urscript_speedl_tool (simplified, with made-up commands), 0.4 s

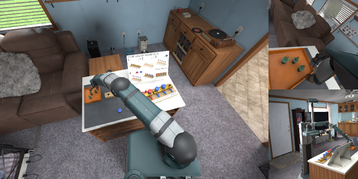R -356 828 579, -1 100 1, -69 -1 72, 29, tips 15 25 124, 24 69 125, 7 69 125. Base. Head 0 56. Camera 1746, 0 83 56, 100 0 0

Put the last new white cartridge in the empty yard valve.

speedl(in_tool([-0.157, -0.151, -0.010, 0.02, 0.00, 0.23]), a=5)
rq_move(170)
set_thumb([0.000, 0.000, 0.000])
set_index([0.000, 0.002, 0.000])
set_middle([0.000, 0.003, 0.000])
set_base([0.000, 0.000, 0.000])
set_head([0.00, 0.00])
